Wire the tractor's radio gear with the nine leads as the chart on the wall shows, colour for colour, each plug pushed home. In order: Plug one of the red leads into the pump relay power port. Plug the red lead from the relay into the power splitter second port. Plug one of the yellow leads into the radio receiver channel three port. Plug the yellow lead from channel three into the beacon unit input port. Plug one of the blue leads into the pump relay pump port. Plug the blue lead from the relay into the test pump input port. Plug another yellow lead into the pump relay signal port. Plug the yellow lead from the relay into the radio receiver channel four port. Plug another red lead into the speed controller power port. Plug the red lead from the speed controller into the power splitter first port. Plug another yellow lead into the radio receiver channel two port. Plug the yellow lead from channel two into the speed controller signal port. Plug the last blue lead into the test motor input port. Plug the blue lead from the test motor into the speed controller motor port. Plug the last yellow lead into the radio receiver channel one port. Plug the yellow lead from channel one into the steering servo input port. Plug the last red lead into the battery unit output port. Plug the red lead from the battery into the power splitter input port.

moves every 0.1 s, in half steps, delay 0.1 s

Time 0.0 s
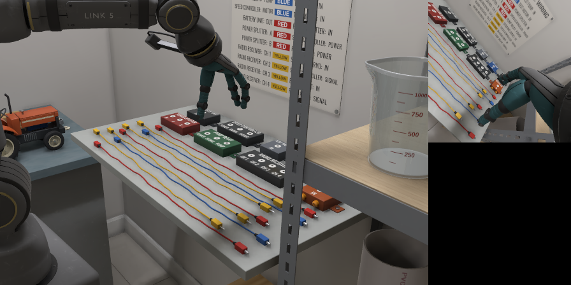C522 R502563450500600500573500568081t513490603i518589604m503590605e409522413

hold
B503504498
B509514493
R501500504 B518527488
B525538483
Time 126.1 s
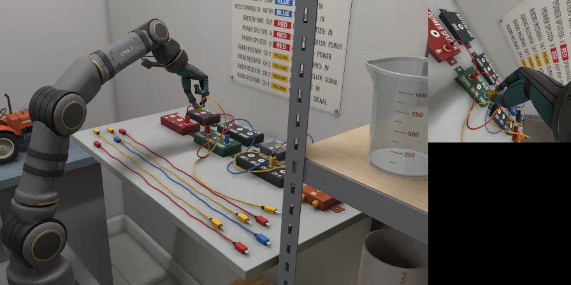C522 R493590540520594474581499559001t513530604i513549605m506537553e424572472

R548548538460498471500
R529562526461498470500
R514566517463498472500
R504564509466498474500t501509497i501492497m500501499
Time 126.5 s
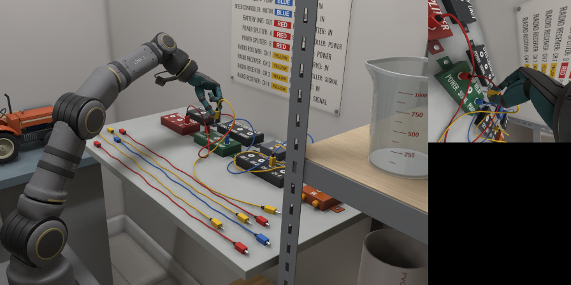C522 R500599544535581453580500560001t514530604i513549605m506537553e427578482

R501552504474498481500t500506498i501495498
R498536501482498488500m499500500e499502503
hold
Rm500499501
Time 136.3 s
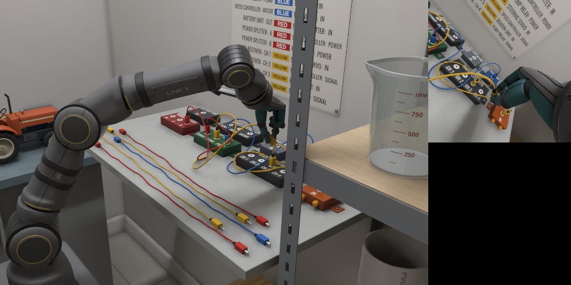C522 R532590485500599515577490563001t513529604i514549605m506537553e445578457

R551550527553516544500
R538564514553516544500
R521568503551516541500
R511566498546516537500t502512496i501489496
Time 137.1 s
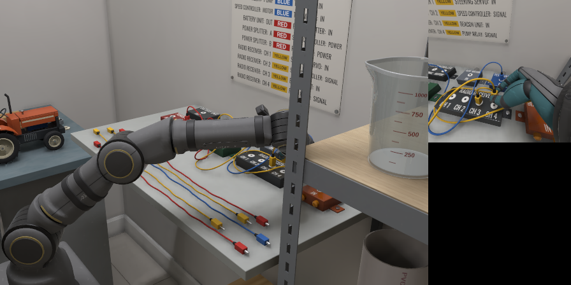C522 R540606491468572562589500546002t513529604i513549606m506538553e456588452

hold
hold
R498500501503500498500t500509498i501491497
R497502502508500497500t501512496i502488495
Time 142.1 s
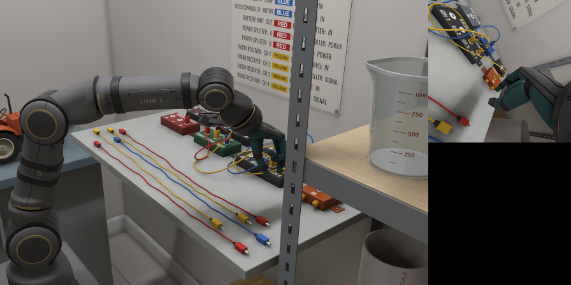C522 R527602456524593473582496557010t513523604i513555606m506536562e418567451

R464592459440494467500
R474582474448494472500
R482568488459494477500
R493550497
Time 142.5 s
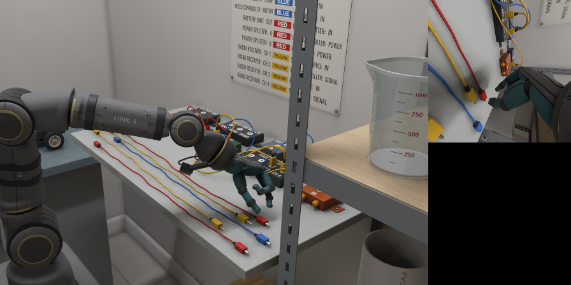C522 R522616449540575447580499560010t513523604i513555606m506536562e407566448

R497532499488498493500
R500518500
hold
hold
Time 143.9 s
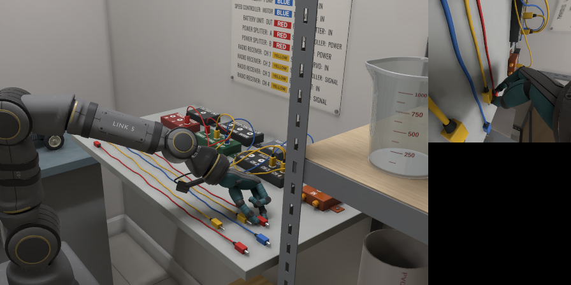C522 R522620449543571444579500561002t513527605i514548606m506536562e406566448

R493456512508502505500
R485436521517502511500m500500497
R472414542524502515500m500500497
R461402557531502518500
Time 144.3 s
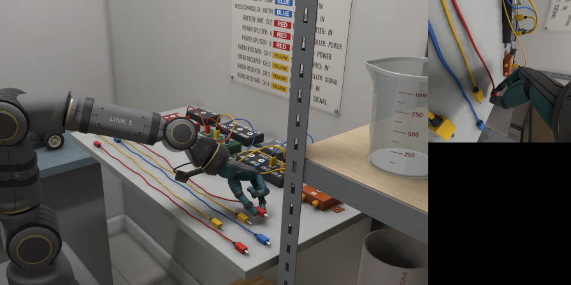C522 R520612451540575448580499560002t513528605i514548605m506536558e404566447

R446404578533502521500t501507498i501493498m500500497
R434412593536504522500t501509497i501492497
R426428610534504523500t501510497i501490497m500500497
R423442620534504523500t501511496i501488495
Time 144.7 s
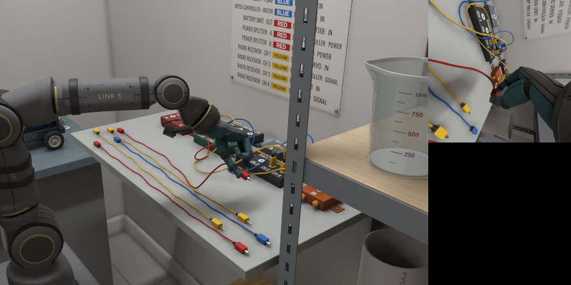C522 R510596465529588463581497558001t513528604i514548605m506536555e401566445

R420460626534504523500t501512496i502487495m500501498
R422474630536504522500t502514495i503486494
R426486632536504522500
R433494635537504524500
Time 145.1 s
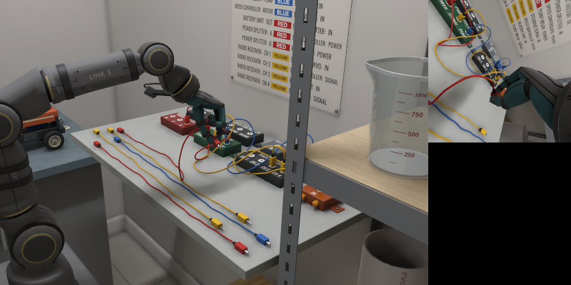C522 R495590488517597482583496556001t513528604i514547605m506537553e400566446

R439500638535504525500
R449500641534504523500
R462500644536502522500
R481500646536502522500
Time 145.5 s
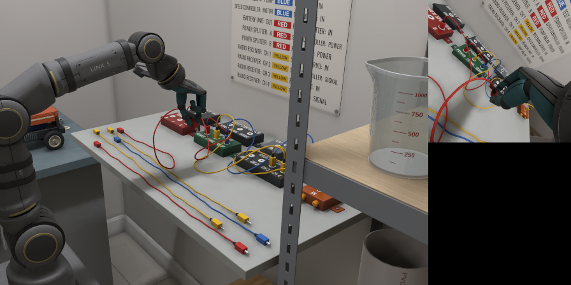C522 R484589512503600502585497553001t513529604i515548605m506537553e404566449

R505502647536504522500
R530502645536504522500
R557504639536504522500
R578510631538504521500
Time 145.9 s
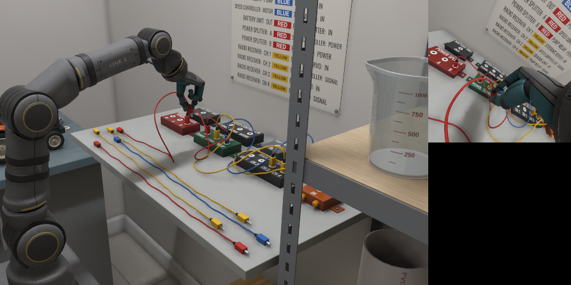C522 R485589538490597522586498551001t513529604i515548605m506537553e418568460

R593522616538504521500
R599536600536504519500
R596554581536504519500
R586568563536504519500t503514495
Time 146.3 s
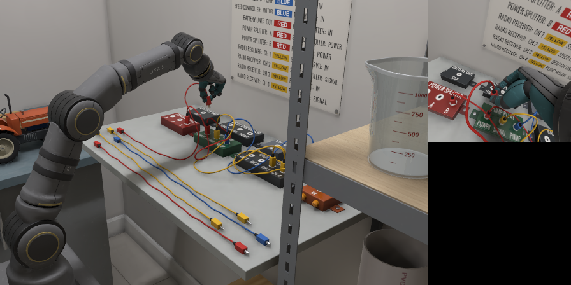C522 R499593559478588542588499548001t513529604i515548605m506537553e435577473

R570572545536504519500
R556568531533504517500
R537552516525504512500
R522536507517504508500
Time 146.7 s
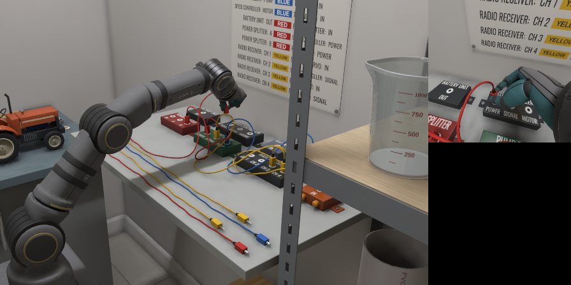C522 R510605568469575558588500547001t514529604i515548605m506537553e444584475

Rt503512496i500489496
Rt503507498i499493498
R502502499t502505498i499494498
Ri500494498
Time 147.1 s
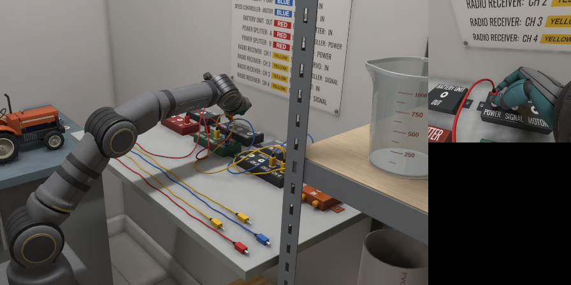C522 R511608569468571563589500545002t515529604i514549606m506537553e445584474

Rm500500501
hold
hold
R501500497503500493500t500508498i501493497
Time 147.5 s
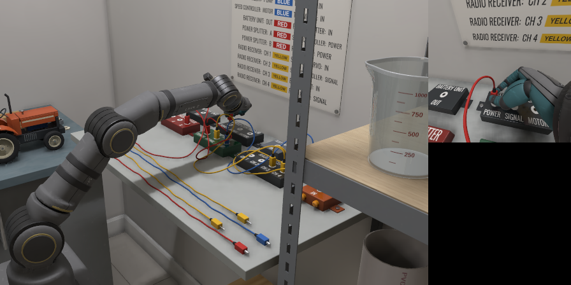C522 R511608569468571563589500545002t515528604i513548605m506537554e445584474

R499502498506500487500t500511497i502489496
R499502498507500481500m500500499
R497504499507500481500
R499504498
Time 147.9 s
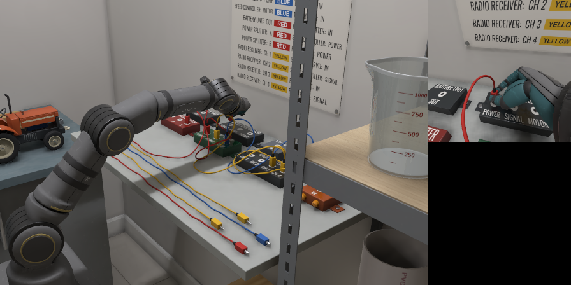C522 R511608569475571565589490545002t515529604i514548605m506537553e443581471

R499506498503500493500
R500508500
R502510499
R502508499
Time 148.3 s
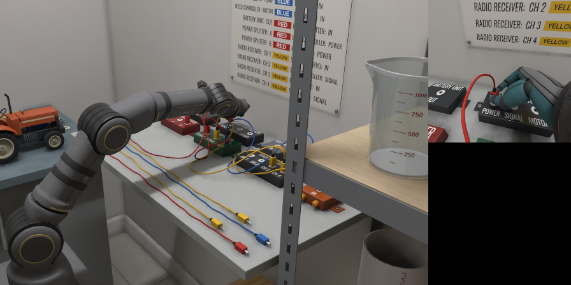C522 R511610569477571566588487545002t515529604i514548605m506537553e443581470

hold
Rt499513495i502486494
Rt500516494i503483493
Rt500518493i504481492
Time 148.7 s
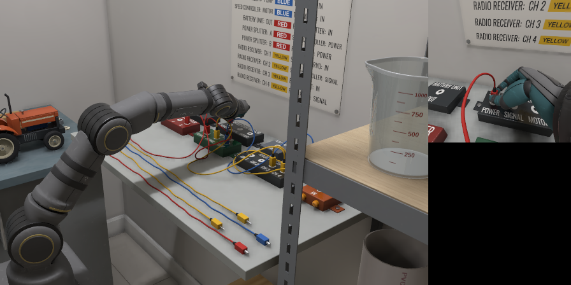C522 R511610569477571566588487545001t515529604i513548605m506537553e443581470

R500504500t500522491i504478489
R498506501t501524489i505475487
R497510502t500524489
R497516502
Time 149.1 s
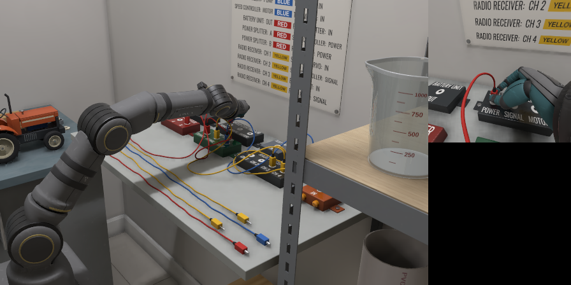C522 R511610569477571567588487545000t515530604i513548605m506537553e443581470

R497520502
R498522501
R497524502
R497526502
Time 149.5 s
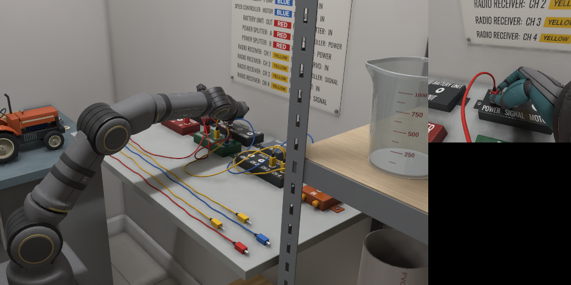C522 R511611568478571567588486545000t516530603i513548605m506537553e443580470

R498528504
Rt499522490
hold
hold
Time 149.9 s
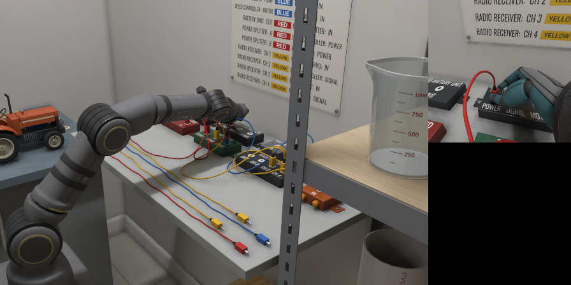C522 R511613568477571567588486545000t516531603i513549605m506537553e443581470

R500510500498500501500t498516494i504480491
R502502499500500500500t499505499i501493498
R502500499t500499500i500501500
Rt500499500i500501500
Rt500498500i500501500
R502500499t500498500i500502500
R504490495t500496500i500503500
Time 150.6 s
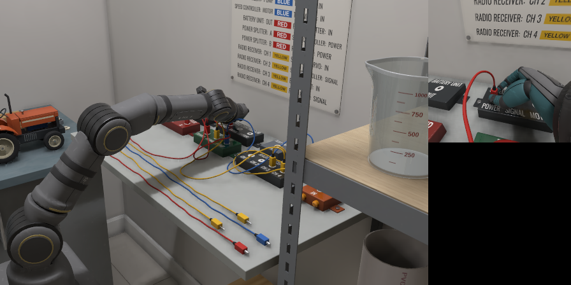C522 R511613568477571567588486545004t517528604i513552606m506537553e443580469

R505474490i500503499
R507446481t499498500i500503499m500500502
R505424478t498499501m500500504
R496410483t497499500m500500505
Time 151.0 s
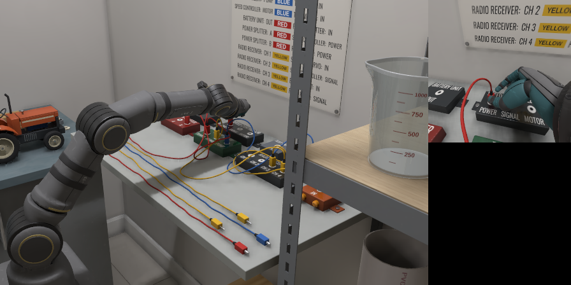C522 R512605566478571567588486545008t516525604i513555605m506537555e442579469

R481410493498498501500t497499501m499500505
R454420511498494504500t498499500m499501503
R428436525498494504500m500500502
R398456538499492506500m500500502
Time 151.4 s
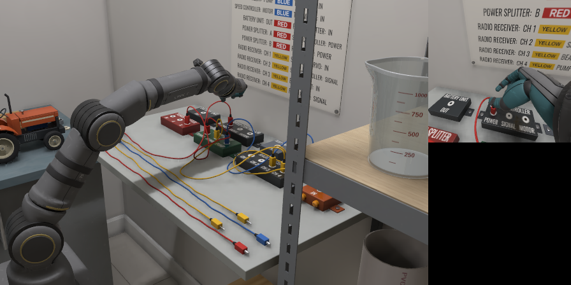C522 R505591567475571566587487547010t513524604i513556605m505538559e438578470

R377474542497492507500
R361488540497492507500m500500502
R354496533496492505500
R351506523496492505500
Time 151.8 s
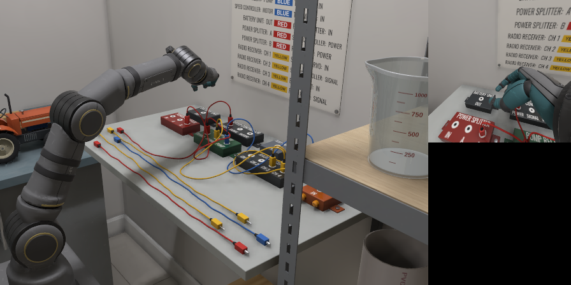C522 R482588574470571564586491551010t513524604i513556605m505537561e427572468

R348518513496492505500m500500501
R347536500497492507500
R348554490497492507500
R355576482497490507500
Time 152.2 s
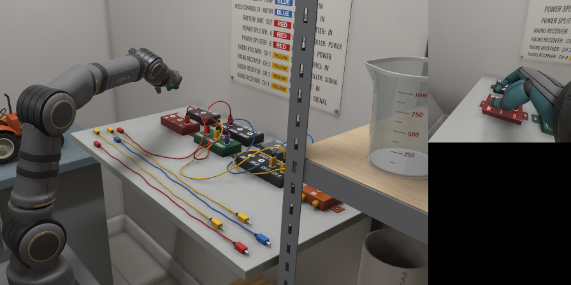C522 R455593574465571561584494555010t513524604i513556605m505537562e414567461

R368594476496492505500
R389600477496492505500
R415596479496492505500
R445582486496492505500
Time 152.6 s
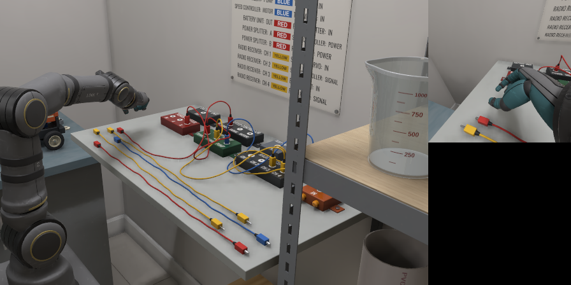C522 R434609571460571558581497559010t513524604i513556605m505537562e406566454

R470568491
R490548495
R496532498498498501500
hold
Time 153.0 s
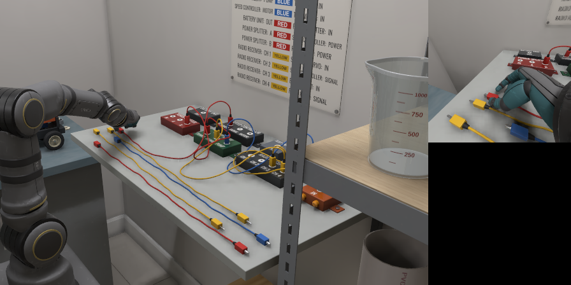C522 R430619569458571557580499560010t513524604i513556605m505537562e406566454

hold
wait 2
Rt499503500i500497500
hold
R502500499500502500500t499504500
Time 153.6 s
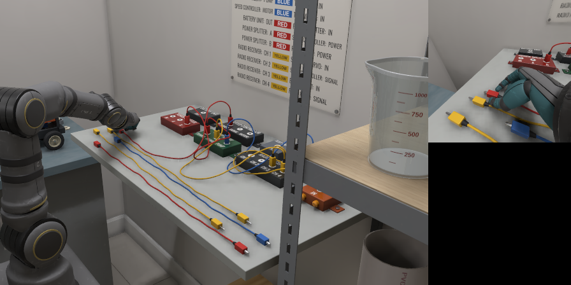C522 R430620569457571556579500561007t514525604i513554605m505537562e406566455

Rt499504500i500497500
Ri500497500
Rt499504500i500497500
R503492501t499504500i500496500
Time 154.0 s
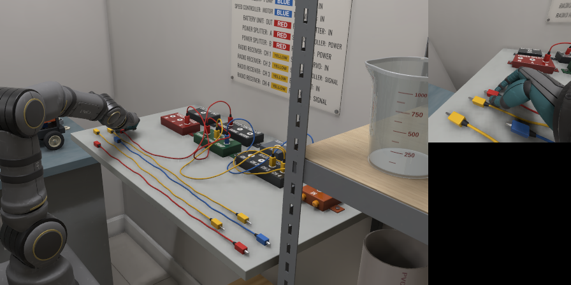C522 R430620569458571556580500560003t514528605i513551605m505537562e406566454

R503480498498498497500t499502499i500499499
R511456491491494489500t500507498i501493498m500499499
R521432481484492479500t501507497m500500497
R539412472474490467500t501505498i501495498
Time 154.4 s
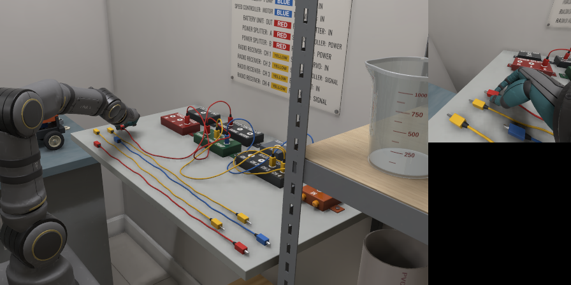C522 R432614568460576552578498562001t513530604i513550605m505537561e405566453

R555400471468488459500t501506498i501494498m500500497
R568402484463486455500m500500497
R578412499462486453500t500507498i501493498
R580428517462486453500i501494498m500500497
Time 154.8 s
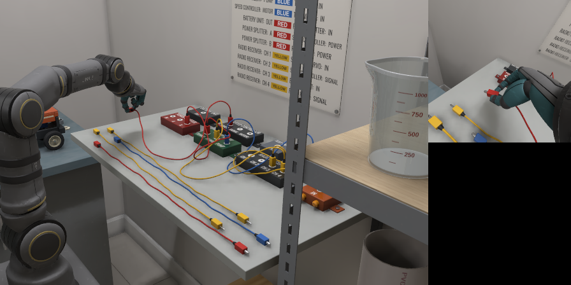C522 R442598564479592532571492570001t513530604i513550605m505537557e408566456

R577442531464484452500
R575458542465484454500t501508498i501493498m500500498
R574472547465484454500t501510497i501491497m500500498
R572488551464486452500t501511497i501490497m500500498
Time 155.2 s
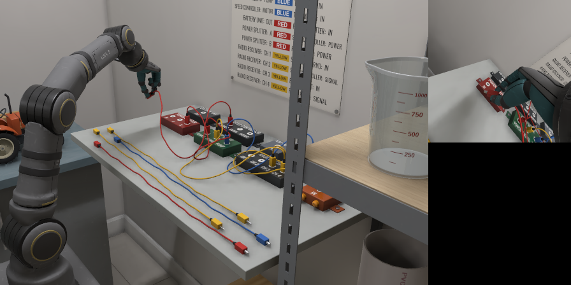C522 R456590570504599510561490578001t513530604i513550605m506537555e420571471

R568502553464486452500t501512496i502488496m500500498
R562518551464486452500t501513495i502486495m500501498
R553534544464486452500
R537552535466484451500
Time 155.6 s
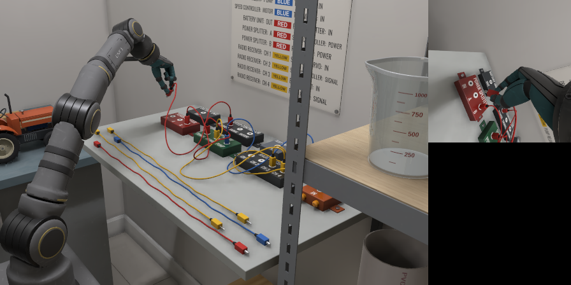C522 R468592578531594490552492585001t513531604i513550605m506538553e424583490

R524564525466484451500
R512568514465484454500
R502566506468486459500t501511496i502488496
R498552501475490469500t501507498i501493498
